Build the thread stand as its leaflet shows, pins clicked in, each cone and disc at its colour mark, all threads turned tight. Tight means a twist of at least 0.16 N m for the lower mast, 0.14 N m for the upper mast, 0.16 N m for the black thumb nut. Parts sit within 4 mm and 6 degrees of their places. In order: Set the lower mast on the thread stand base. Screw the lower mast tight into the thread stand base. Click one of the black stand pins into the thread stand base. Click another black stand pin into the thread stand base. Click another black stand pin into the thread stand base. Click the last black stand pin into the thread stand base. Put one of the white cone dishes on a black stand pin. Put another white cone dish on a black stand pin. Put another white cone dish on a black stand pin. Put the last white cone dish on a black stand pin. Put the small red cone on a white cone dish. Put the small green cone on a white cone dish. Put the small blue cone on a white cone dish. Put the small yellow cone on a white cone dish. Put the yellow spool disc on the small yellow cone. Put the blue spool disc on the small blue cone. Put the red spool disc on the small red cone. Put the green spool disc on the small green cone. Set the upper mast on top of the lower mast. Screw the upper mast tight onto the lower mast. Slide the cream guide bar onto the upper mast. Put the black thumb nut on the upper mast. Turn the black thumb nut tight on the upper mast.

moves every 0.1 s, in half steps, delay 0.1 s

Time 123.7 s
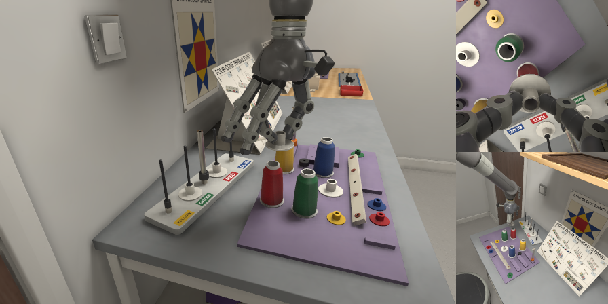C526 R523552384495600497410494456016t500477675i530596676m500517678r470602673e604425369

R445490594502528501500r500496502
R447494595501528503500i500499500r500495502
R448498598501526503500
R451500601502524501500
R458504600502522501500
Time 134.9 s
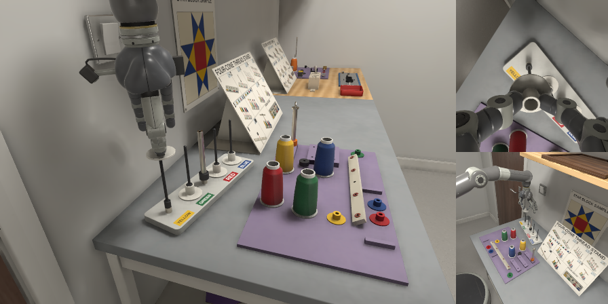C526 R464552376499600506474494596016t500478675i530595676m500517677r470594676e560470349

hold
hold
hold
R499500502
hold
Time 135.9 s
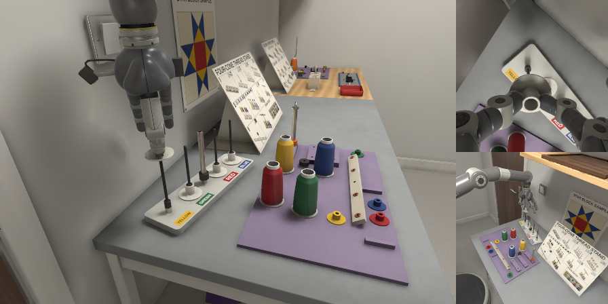C526 R464553376499600506474494596016t500478675i530595676m500517677r470594676e560470349

R499540502
R499544502
R500550500
R502552501
R500552500
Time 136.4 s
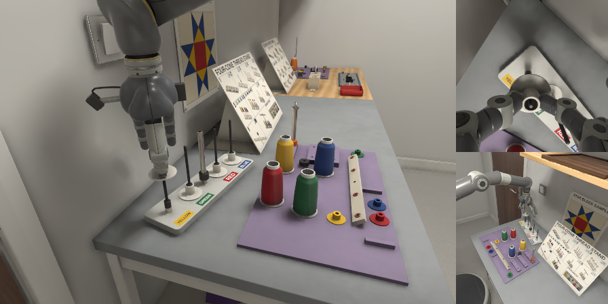C526 R464565376499600506474494596016t500478675i530595676m500517677r470594676e558475350

R500554500
R500552500
R500550500
R499546502t500511496i500499501m500486495
R500544500
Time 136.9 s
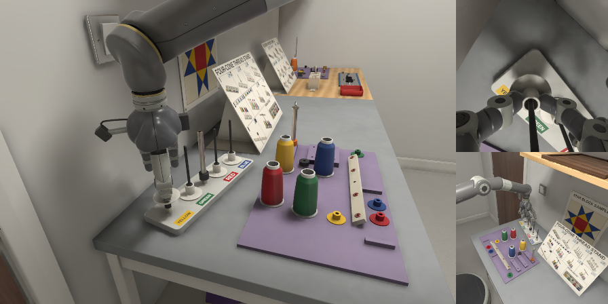C526 R464579376499600506474494596016t500478675i530595676m500517677r470594676e557482350

R500536500
R500530500
R499520502
R500512500
hold
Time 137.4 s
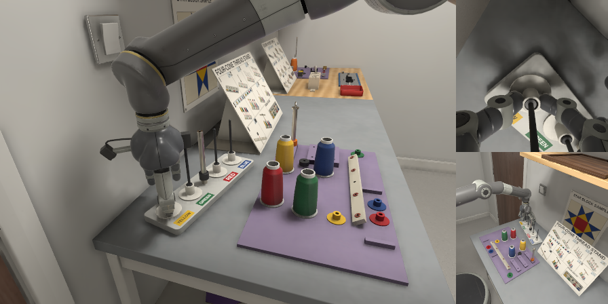C526 R463588376499600506474494596016t500478675i530594676m500517678r470594676e556488350

R502502501
hold
R499500502
hold
hold
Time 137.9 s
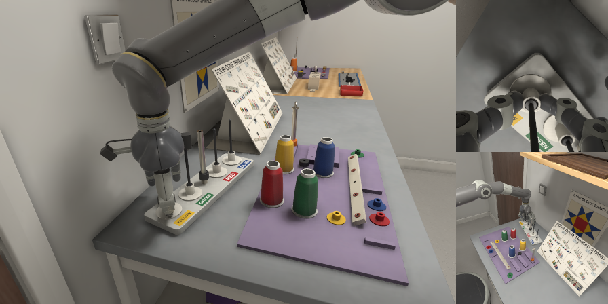C526 R464588376499600506474494596016t500478675i530594676m500517678r470594676e556488350

Rt500508497m500489496
Rt500503499m500496499
Rt500499500m500501500
R500496500t500498500m500502500
R500476500t500497500m500503500
R498448499t500496500m500504500
R500416496t500487500i500515492m500513500r500514493
R505396493t500480500i500519489m500521500r500520489
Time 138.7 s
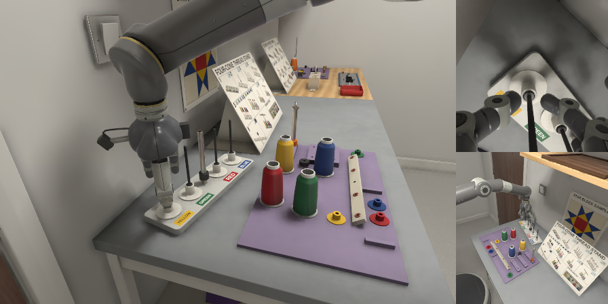C526 R463580376498600506474494596024t500474676i530595676m500522678r470594676e556485350

R522386494500502500500t500478500i500523485m500523500
R543392496498502499500t500485500i500516489r500516489e537390500
R565418501498502499500i500511492r500512491e550386506
R580450505499502497500i500507495r500510492
R592470508497502497500i500504497r500506495
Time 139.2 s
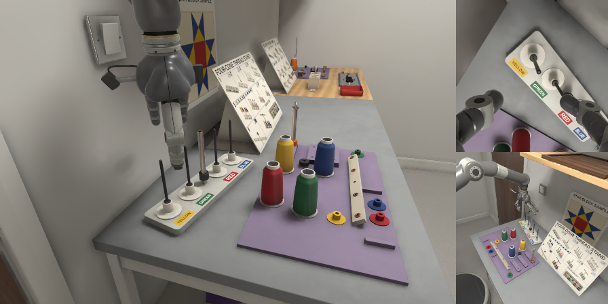C526 R474554376497600506475494597070t500452676i530622660m500546678r470620661e565457350

R605486514497502497500
R615502520499504497500
R619516522
R616526523499502497500
R609536524
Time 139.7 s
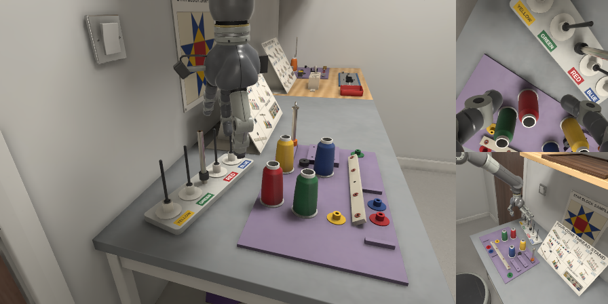C526 R504554380498600505477495597071t500452676i530624657m500546678r470624657e583434351

R591540525
R561540519
R532534511
R513518505
hold
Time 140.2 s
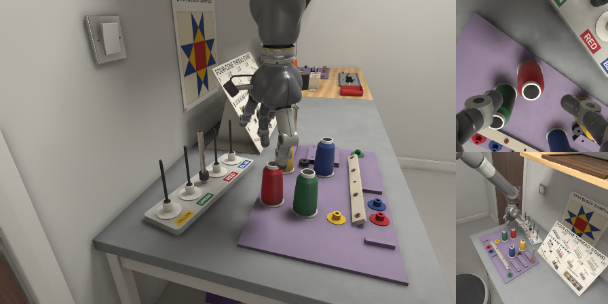C526 R522564385499600504478496597071t500452676i530624657m500546678r470624657e590428354

hold
hold
hold
R499518502t500503500m500498500
R499536502t500505500m500495500
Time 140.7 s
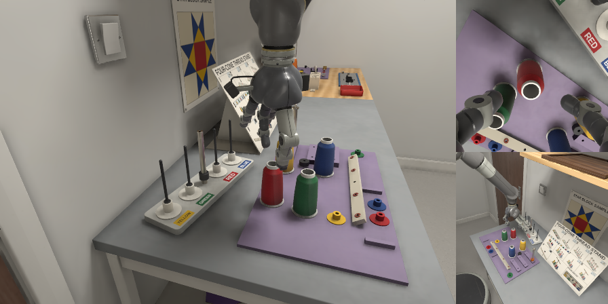C526 R522564386499600504478496597071t500452676i530624657m500546678r470624657e590428354

R500548500
R500550500t500505500m500495500
R500548500t500505500m500495500
R500544500499500502500t500505500m500495500
R500534500t500505500m500495500
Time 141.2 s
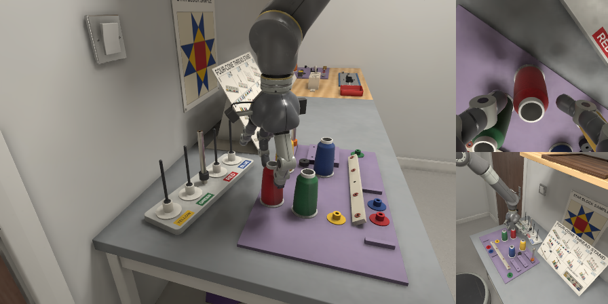C526 R522577386499600504478496597058t500458676i530624657m500540678r470624657e584434357

R502522501t500505500m500495500
R500510500t500505500m500495500
Rt500505500m500495500
Rt500505500m500495500
Rt500505500m500495500
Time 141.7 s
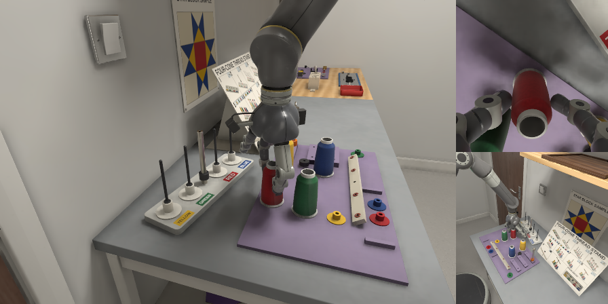C526 R522581386499600504478496597045t500464676i530624657m500532678r470624657e582437358

Rt500501500m500499500
Rt500505499i500499501m500492498r500498502
Rt500510497i500495504m500484495r500493506
Rt500514496i500492507m500478493
Ri500492506m500480494r500492506
R503498499t500515496i500492506m500479494r500492506
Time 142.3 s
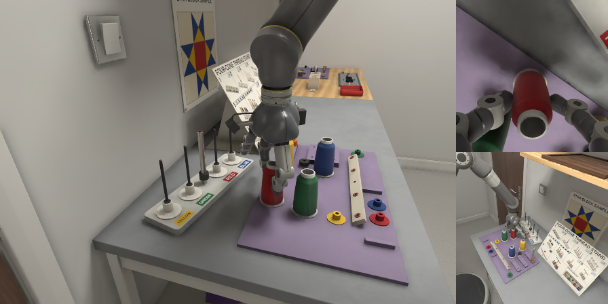C526 R522581386499600504478496597040t500466676i530619662m500530678r470618662e582437358

Ri500492506r500492506
Ri500492505r500492505
Rt500514496i500492505r500492505
Ri500492505r500492505
R497486501i500492505r500492505
